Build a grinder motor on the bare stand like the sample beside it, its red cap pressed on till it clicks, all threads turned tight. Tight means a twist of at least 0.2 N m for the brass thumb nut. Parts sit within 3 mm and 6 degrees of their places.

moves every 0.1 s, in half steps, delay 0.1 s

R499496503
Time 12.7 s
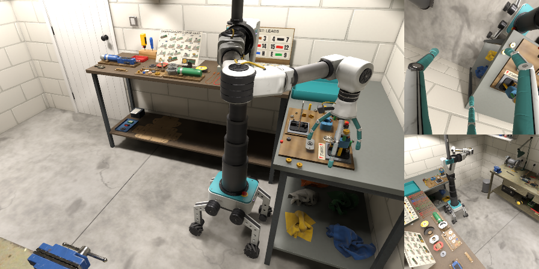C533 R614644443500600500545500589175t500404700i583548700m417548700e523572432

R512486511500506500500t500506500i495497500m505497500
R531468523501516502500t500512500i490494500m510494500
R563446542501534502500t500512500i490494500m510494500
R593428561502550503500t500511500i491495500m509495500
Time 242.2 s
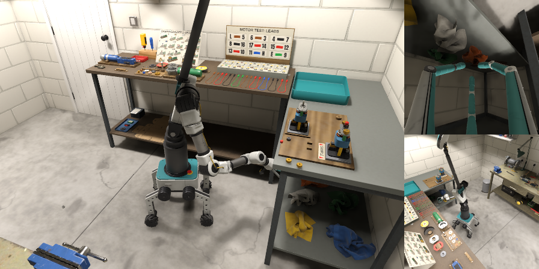C533 R643810602574564521503465594036t500475700i521512700m479513699e509745547

R633492447495512508500
R636492445495512508500
R635492443495512508500
R616492451495510508500
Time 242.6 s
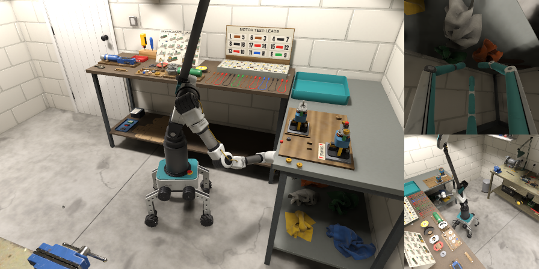C533 R666810592572567515511467594036t500475700i521512700m479513699e530736554

R589492461497508507500
R550494477498506504500
R521494489
hold
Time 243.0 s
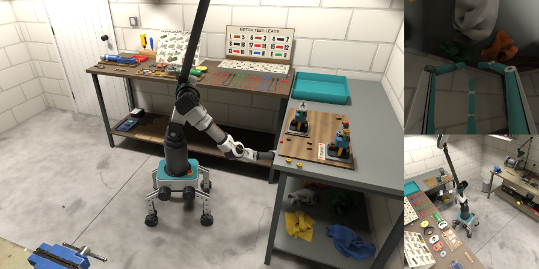C533 R678810587571570511516469594036t500475700i521512700m479513699e542728562

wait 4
R497496502
hold
hold
R497496502
hold
hold
R479492511502494499500
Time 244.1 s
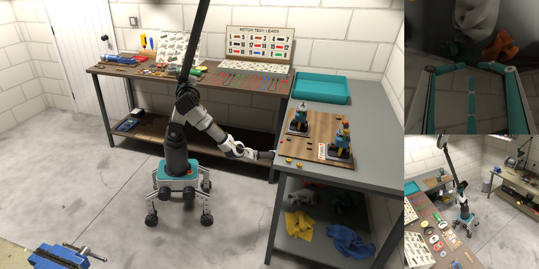C533 R678809587571570511516469594036t500475700i521512700m479513699e541728562

R457488526502488496500
R425484542504478495500
R402480559505470492500
R387478569505464492500
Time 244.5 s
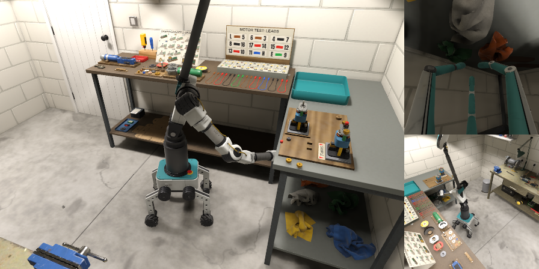C533 R671808592571568518508468594036t500475700i521512700m479513699e532734552

R381482573506462491500
R382484575506460491500
R383490574507460493500
R386492574507460493500
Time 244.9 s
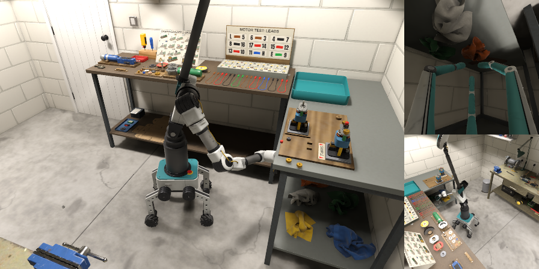C533 R651805605569564535486465593036t500475700i521512700m479513699e520737538

R386496574507462493500
R387498576507462493500
R390502577510460493500
R393504574510458493500
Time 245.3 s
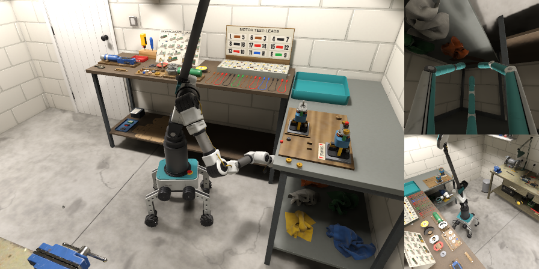C533 R631804618562559552464463586036t500475700i521512700m479513699e513736529

R393510574511458495500
R394514576511458495500
R395518578511458495500
R395524578511458495500
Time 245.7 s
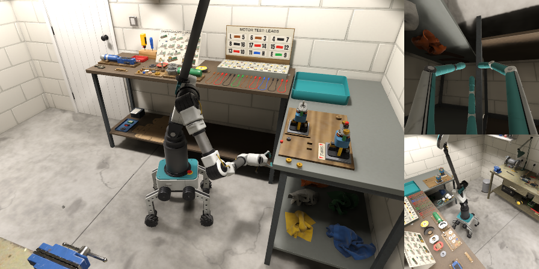C533 R614805630551554567446460574036t500475700i521512700m479513699e514733525

R398528578512458497500
R398534578512458497500
R399538580511456495500
R400542582511456495500
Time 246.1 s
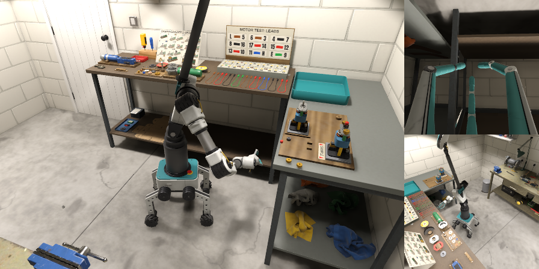C533 R593810646532547582427456553036t500475700i521512700m479513699e523728526

R402544583511456495500
R403548582509458496500
R403554585509458496500
R404558587509458496500
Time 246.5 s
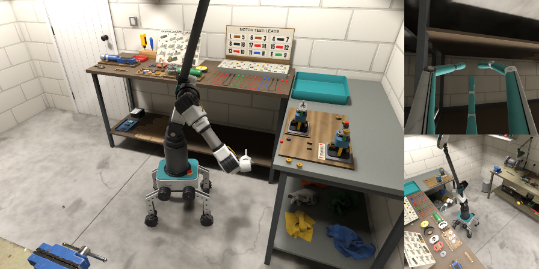C533 R575818660511541591416456530036t500475700i521512700m479513699e533728538

R407560584509458496500
R423550572508464495500
R441538555507472496500
R464522533
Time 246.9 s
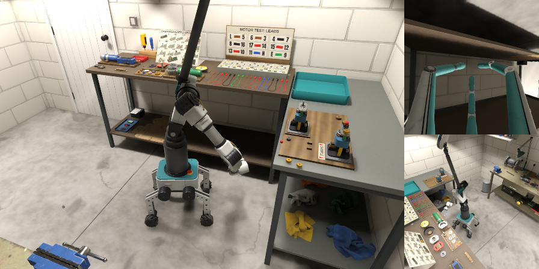C533 R559828674491535593410457508036t500475700i521512700m479513699e536732557

R482510516
hold
hold
R498498501
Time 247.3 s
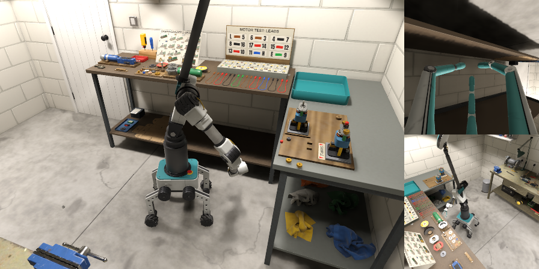C533 R555830677487534593409458503036t500475700i521512700m479513699e535733560

hold
R497500492496496498500
R492502477490488495500
R484508453478476488500
R474512427465462480500e555440467
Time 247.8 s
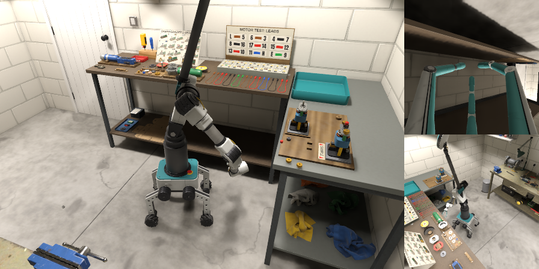C533 R554831673483539590408460500036t500475700i521512700m479513699e538731558

R468516406456452473500e564428466
R462518398451446472500e566422476
R460520395449444473500e568422494
R458522396449444473500e569420515
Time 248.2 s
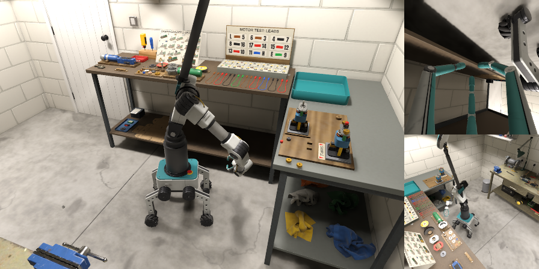C533 R547836656468565569406473481036t500475700i521512700m479513699e549718552

R458522399449444473500e565422534
R458522403452446474500e556432545
R462520413455450475500e541450548
R467516428462458479500e526470540
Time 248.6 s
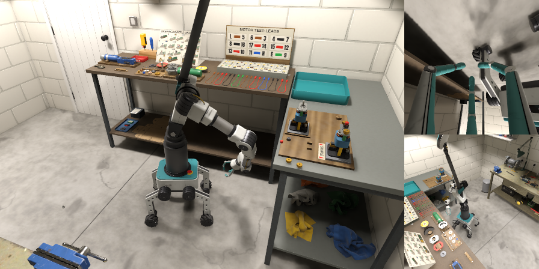C533 R540841637464585538411480459036t500475700i522512700m479513699e558706557

R478512448471470485500e515484531
R488506470
R495502489492492498500
hold
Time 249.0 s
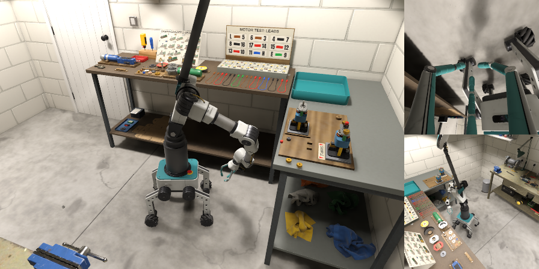C533 R537843629466591522415480451036t500475700i521512700m479513699e560703561

hold
hold
R498498501
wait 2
R500500500
hold
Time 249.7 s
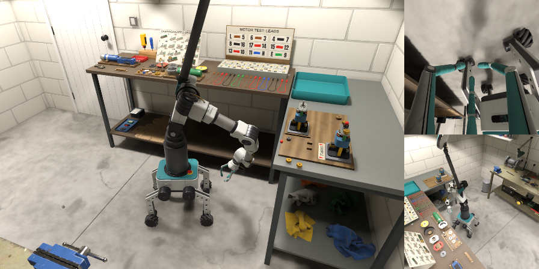C533 R537844629465591522416480450036t500475700i521512700m479513699e560704562

hold
R500498500
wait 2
R509508511502516499500
R519522521504532499500e469544470
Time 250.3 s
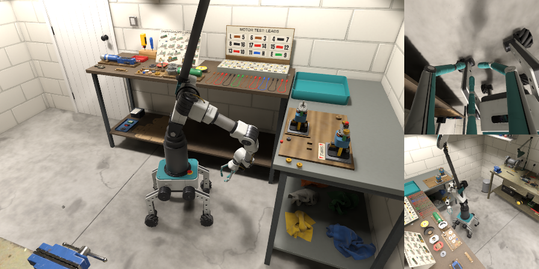C533 R538844629466591522415480451036t500475700i521512700m479513699e560704561

R532542531508558502500e439578447
R542556535509576503500e412604435
R550562529511590502500e403604439
R552560521511596502500
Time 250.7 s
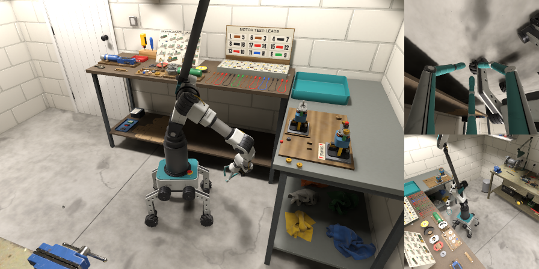C533 R545852636476589538403480487036t500475700i521512700m479513699e549718553

R553556511513596501500
R550550503513596501500
R549544494512596500500
R548536490512598500500
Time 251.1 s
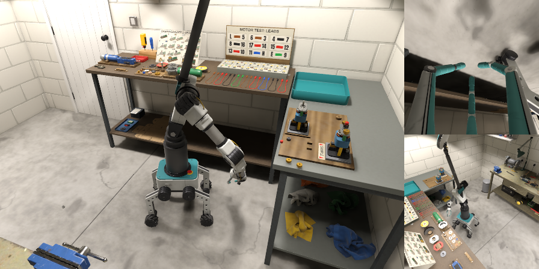C533 R556861638500586551411477539036t500475700i521512700m479513699e535730547

R548526486512598500500
R545518480513596498500
R546508475512590492500
R544504464509586485500
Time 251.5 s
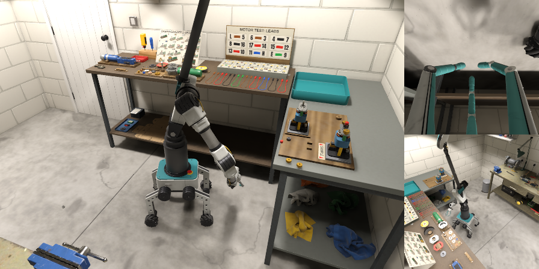C533 R566865635529582549445472579036t500475700i521512700m479513699e523738545

R543500453507582478500
R541498438507582474500
R542496422506580472500
R544494409506580472500
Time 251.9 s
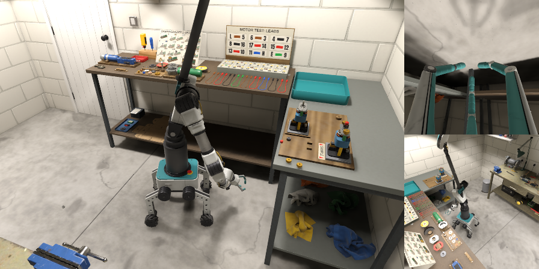C533 R576865624558575531484473595036t500475700i521512700m479513699e507745546

R545494394506580472500
R546492380506580472500
R544490366504578473500
R545486353504578473500
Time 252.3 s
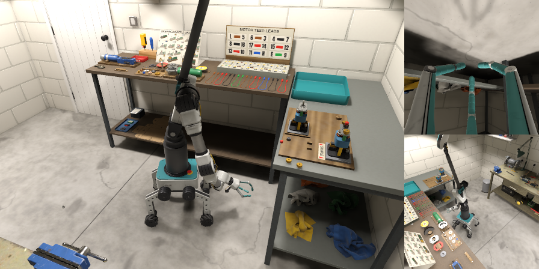C533 R585864602577564502524469592036t500475700i521512700m479513699e499749551

R546484343505578475500e497510540
R547480338505578475500e511506538
R540480357503566479500
R531482387502552484500
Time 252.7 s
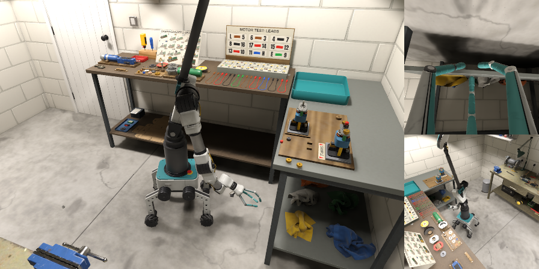C533 R593861573579553469556460572036t500475700i521512700m479513699e499751557

R517486431501532490500
hold
hold
hold
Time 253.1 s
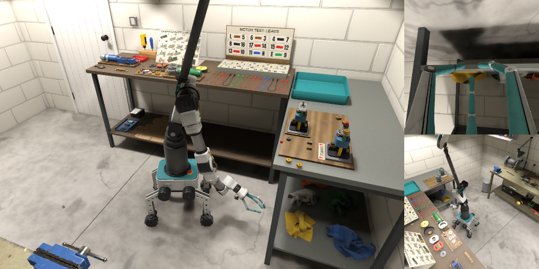C533 R596859564576550458564457564036t500475700i521512700m479513699e500751559

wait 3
R501496502
hold
hold
R501496502 B499500502
B497499507
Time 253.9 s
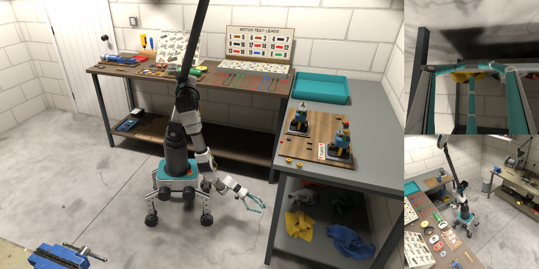C533 R596859564576550458564457564036t500475700i521512700m479513699e500751559

B495498514
B493497523
B490496531
B487494538
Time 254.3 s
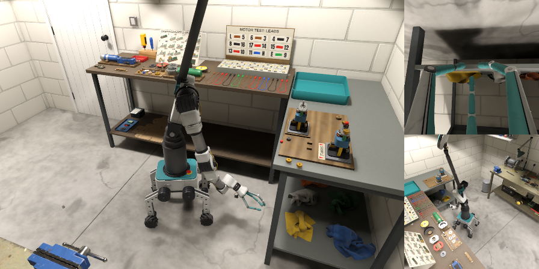C533 R597859572578550463560457568036t500475700i521512700m479513699e501751561

B484493545
B483492552
B481492559
R500498500 B479491565
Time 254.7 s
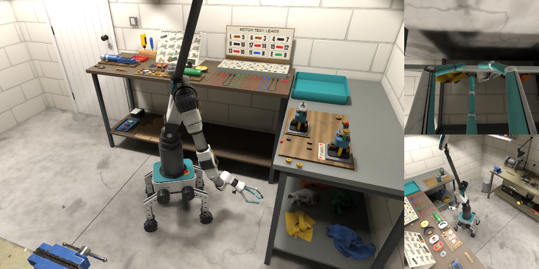C533 R596859588582550473551457575036t500475700i521512700m479513699e502751565

B477490570
B475489574
B474488578
B473487581
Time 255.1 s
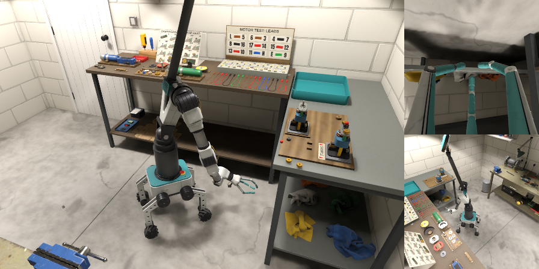C533 R589859618586550493532457584036t500475700i521512700m479513699e504751574

B473487584
B472487586
B472487587
B471487588
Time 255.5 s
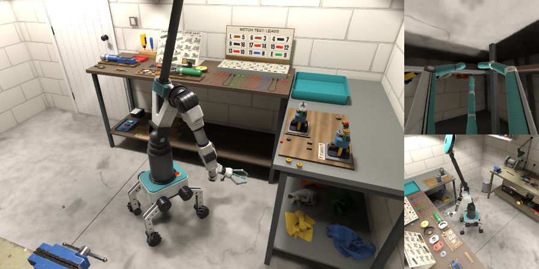C533 R575859647585550514510457590036t500475700i521512700m479513699e503751584

B471486588
B472486586
B473487584
B474488581
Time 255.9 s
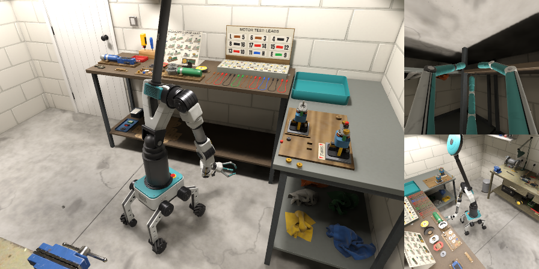C533 R554859672579550535488457590036t500475700i521512700m479513699e500751593

B474488578
B475489574
B477490570
B479491565
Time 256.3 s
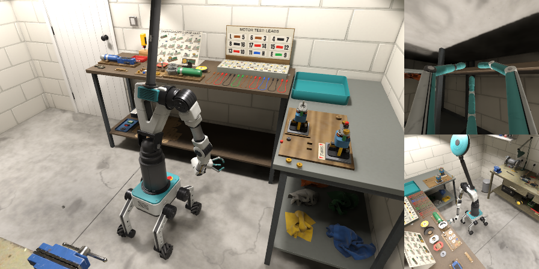C533 R531859688570550551469457585036t500475700i521512700m479513699e495751599

B481491559
B483492552
B485493545
B487495538
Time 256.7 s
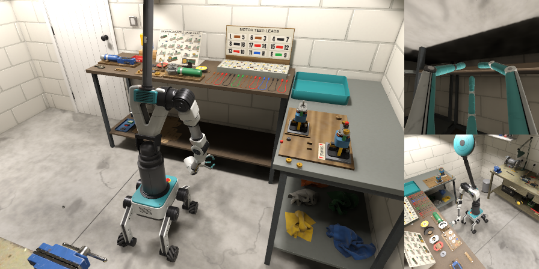C533 R513859697561550561456457579036t500475700i521512700m479513699e491751604

B490496531
B492497523
B495498515
B498499508
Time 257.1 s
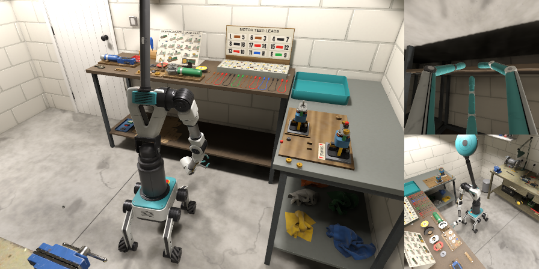C533 R504859700556550566450457575036t500475700i521512700m479513699e489751605

B501499507
B503498516
B506497529
B509496543
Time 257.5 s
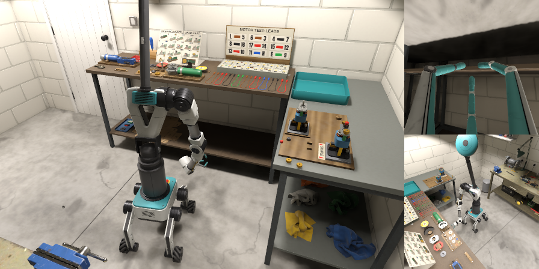C533 R499859705553550568447457573036t500475700i521512700m479513699e488751610

B512496555
B514495565
B515494572
B516494577
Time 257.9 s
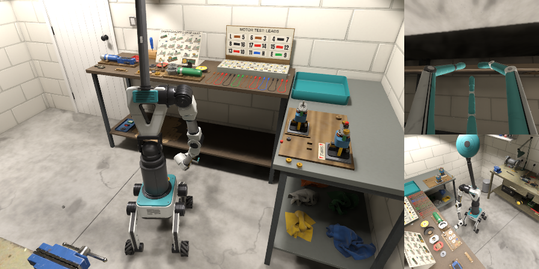C533 R476859723540550577435457562036t500475700i521512700m479513699e483751627

B516494579
B516494577
B515494573
B514494567
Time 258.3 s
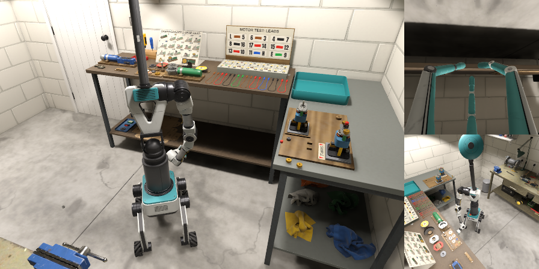C533 R444859738522550584423457546036t500475700i521512700m479513699e472751646

B512495559
B510496548
B508497535
B505498521
